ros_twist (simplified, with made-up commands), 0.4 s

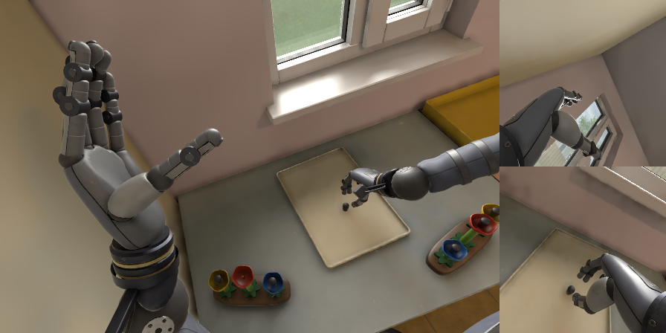R 470 -198 73, 7 22 -97, 96 -27 1, 30, tips 15 24 124, 23 69 126, 6 69 125, -9 40 66, -21 39 60. L 401 171 682, 5 -80 60, -71 -45 -55, 96, tips 15 12 123, 21 -106 124, 4 -106 125, -13 -107 122, -28 -104 102. Camera 193 171 811, 59 -20 -78, -50 -85 -17

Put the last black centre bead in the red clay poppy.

right_twist: {linear: {x: 0.005, y: 0.020, z: -0.076}, angular: {x: 0.00, y: 0.00, z: 0.00}}
right_gripper: {position: 0.022}
right_thumb: {thumb_x: 0.000, thumb_y: 0.009, thumb_z: 0.000}
right_index: {index_x: 0.000, index_y: -0.014, index_z: 0.000}
right_middle: {middle_x: 0.000, middle_y: -0.012, middle_z: 0.000}
right_ring: {ring_x: 0.000, ring_y: 0.000, ring_z: 0.000}
right_little: {little_x: 0.000, little_y: 0.000, little_z: 0.000}
left_twist: {linear: {x: 0.000, y: 0.000, z: 0.000}, angular: {x: 0.00, y: 0.00, z: 0.00}}
left_gripper: {position: 0.096}
left_thumb: {thumb_x: 0.000, thumb_y: 0.000, thumb_z: 0.000}
left_index: {index_x: 0.000, index_y: 0.000, index_z: 0.000}
left_middle: {middle_x: 0.000, middle_y: 0.000, middle_z: 0.000}
left_ring: {ring_x: 0.000, ring_y: 0.000, ring_z: 0.000}
left_little: {little_x: 0.000, little_y: 0.000, little_z: 0.000}
